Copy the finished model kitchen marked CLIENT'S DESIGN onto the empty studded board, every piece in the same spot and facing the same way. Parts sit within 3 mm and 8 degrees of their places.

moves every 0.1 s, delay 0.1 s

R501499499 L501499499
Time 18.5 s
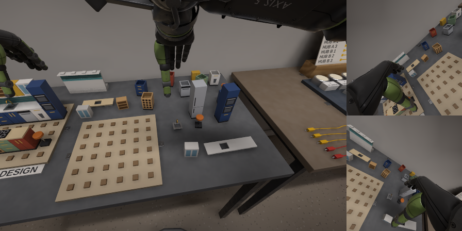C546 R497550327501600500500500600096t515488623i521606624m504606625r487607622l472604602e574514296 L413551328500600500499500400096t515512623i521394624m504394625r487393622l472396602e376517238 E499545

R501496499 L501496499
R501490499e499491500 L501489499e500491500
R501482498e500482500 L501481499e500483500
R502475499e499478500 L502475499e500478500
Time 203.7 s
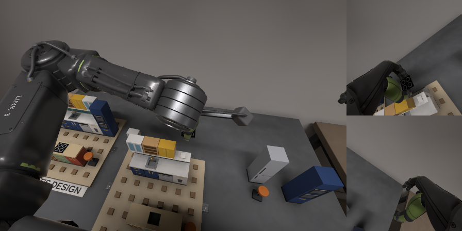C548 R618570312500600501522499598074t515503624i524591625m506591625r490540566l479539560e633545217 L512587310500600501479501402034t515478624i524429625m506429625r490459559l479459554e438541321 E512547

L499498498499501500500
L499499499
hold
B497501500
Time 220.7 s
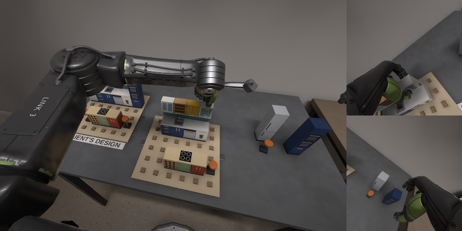C548 R618570312500600501522499598074t515503624i524591625m506591625r490540566l479539560e633545217 L535598346501600502476502403039t515480624i524426625m506426625r490460564l478460557e449546321 E512547

Ll501500502
hold
R498494500t500490500i500508500m500510500 L498492499t500512500i500488500m500488500
R497487501 L497480499t500518500i500482500m500482500e499489499
R494489507 L487472499e490483498
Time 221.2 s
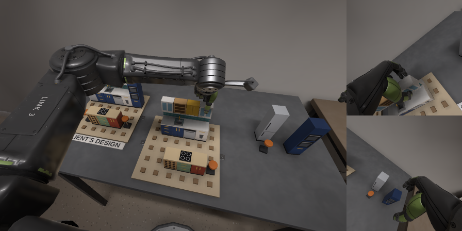C548 R618569312500600500522500598085t515497625i524596626m506596626r490540566l479539560e633545217 L535596346501600502476502403051t515486624i524420626m506420625r490460566l479460559e449545321 E512547

R489500516i500504500 L472469500e475484497
R484513524500499500500t500499500 L458473501m500498500e463488495
R481522531 L451479502e458492493
R480527533500499499500 L449485502e455496490
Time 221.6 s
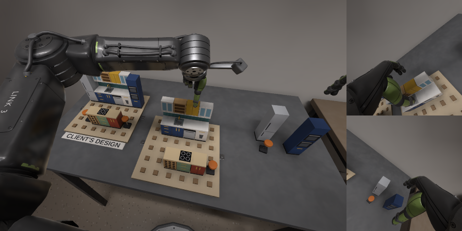C548 R613571321500600500521500598095t515492624i524602625m506601625r490540566l479539560e632542224 L521584347501600503476503403075t515498624i524408625m506408625r490460566l479460559e438538320 E512547

R480529533500498499500 L449488502499500500500e454498487
R481530532 L449491501499499500500e454501484
R482529531 L448492501e455503481
R484526526501499500500 L447492501e457504478
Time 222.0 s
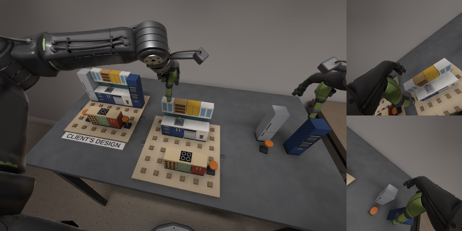C548 R605585336500600499519500598095t515492624i524602626m506601625r490540566l479539560e630541238 L499580349502600502477503403075t515498624i524408625m506408625r490460566l479460559e417537314 E512547

R487518520 L448492502e459505476
R492510511 L448492502499500500500e462507474
R496503504 L448492501e464505471
L448492501e467507470
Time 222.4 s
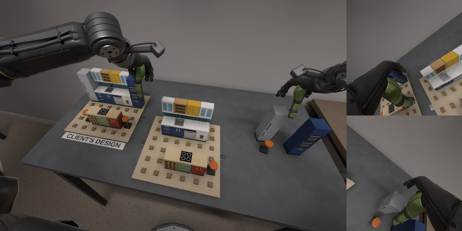C548 R601592343500600500518500598095t515492624i524602626m506601625r490540566l479539560e627542247 L476576351501600502477502403075t515498624i524408625m506408625r490460566l479460559e398540303 E512547

L448492501e471508470
L448493501499499501500
R500499499 L448492502
L449493502
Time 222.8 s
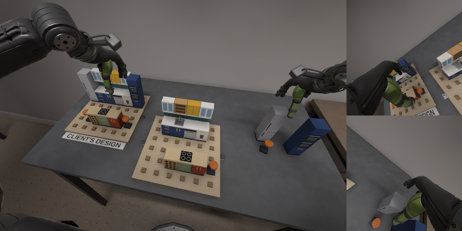C548 R601592344500600500518500598095t515492624i524602626m506601625r490540566l479539560e627543248 L453573353500600501477501403075t515498624i524408625m506408625r490460566l479460559e384543290 E512547

L450493502
L457493501
L468495500
L480497500
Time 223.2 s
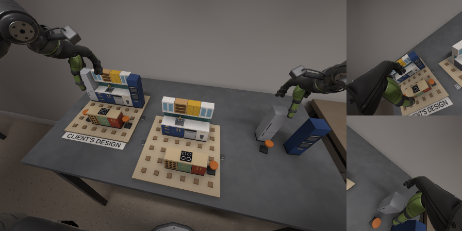C548 R601593344500600500518500598095t515492624i524602626m506601625r490540566l479539560e627543248 L433571354500600501478501403075t515498624i524408625m506408625r490460566l479460559e377547278 E512547

hold
L499498499
hold
hold
hold
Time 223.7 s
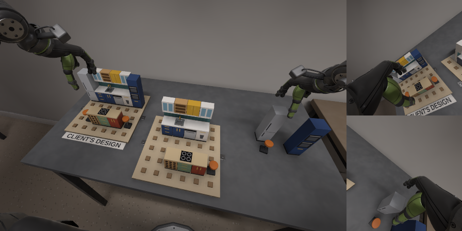C548 R601593344500600500518500598095t515492624i524602626m506601625r490540566l479539560e627543248 L430570355500600500478500403075t515498624i524408625m506408625r490460566l479460559e376548276 E512547

hold
R501499498 L502499499
hold
R501499499
hold
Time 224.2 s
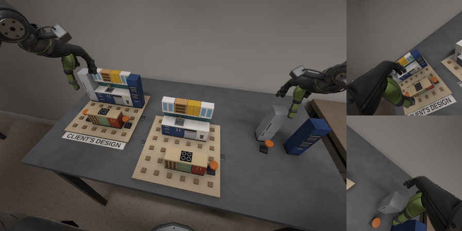C548 R601593344500600500518500598095t515492624i524602626m506601625r490540566l479539560e627543248 L430570355500600501478501403075t515498624i524408625m506408625r490460566l479460559e376548276 E512547

L500499498
R500500499t500506500i500495500m500494500
R501508499499500500500t500512500i500489500m500488500
R502517499t500511500i500489500m500488500
R502520499t500510500i500490500m500488500
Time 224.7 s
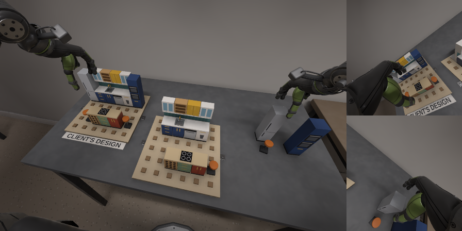C548 R601595344500600499518500598078t515501625i524593626m506593625r490540566l479539560e627543248 L430570354500600501478501403075t515498624i524408625m506408625r490460566l479460559e376548276 E512547

R501518498t500512500i500490500m500488500
R501513498t500512500i500490500m500488500
R500508498t500510500i500490500m500488500
R500503499t500509500i500490500m500495500
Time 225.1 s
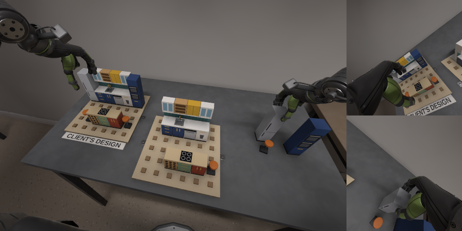C548 R602603344500600499518501598051t515514625i524581626m506578625r490540566l479539560e628546248 L430571354500600501478500403075t515498624i524408625m506408625r490460566l479460559e376548276 E512547

Rt500497500i500494500m500502500
Rt501502499i500498499m500497499
Rt501512498i499494499m500491498r500500498l500500498
Rt502524495i499490498m500487497r500500497l501500497
Rt502526495i499488498m500487497
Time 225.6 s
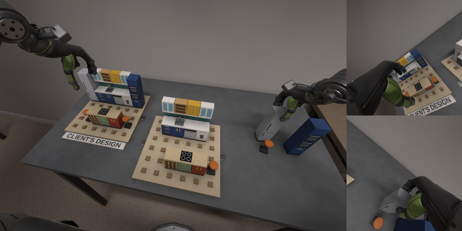C548 R602603344500600499518501598045t515515624i524575625m506575625r490540566l479539559e628547248 L430571354500600501478501403075t515498624i524408625m506408625r490460566l479460559e376548276 E512547

R500497498t502527494i499487497m500486496r500500497l501501497
R500487498r500500497
R500473499l500500498
R500458500500500500500r500500497l500500498
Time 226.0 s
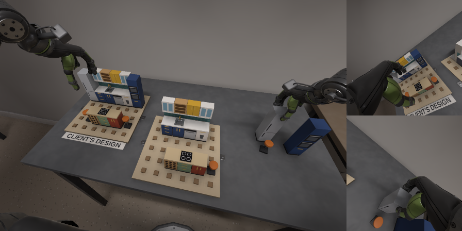C548 R602602343500600499518501598043t515516624i524574625m507574625r490540562l479540555e628546248 L430571354500600500478500403075t515498624i524408625m506408625r490460566l479460559e376548276 E512547

R500449499
R499445499t501526494r500501497l500501498
R499446499e494479504 L500499499
R499446499t501525495i499488498r500501498l500501498e493478504
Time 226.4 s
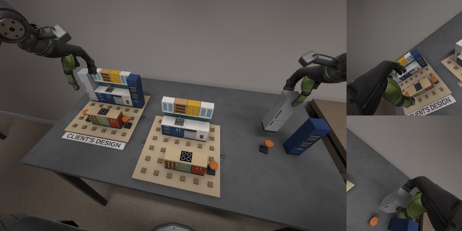C548 R602581344501600499518501598043t515516624i524574625m507574625r490540559l479540553e627540248 L430570354500600501478501403075t515498624i524408625m506408625r490460566l479460559e376548276 E512547

R500446499e492479505
R500446499
R500446499t502523495i499489498m499487496r499501499l500501499
R500447499i499490498m499488496
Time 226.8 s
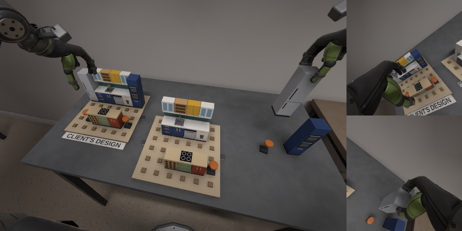C548 R602558344501600499518501598043t515516624i524574625m507574625r490541557l478541551e623530250 L430570354500600501478501403075t515498624i524408625m506408625r490460566l479460559e376548276 E512547

R499450498t502522496m499488497r499501499
R499460498r500501499
R500471499
R501485499500499500500
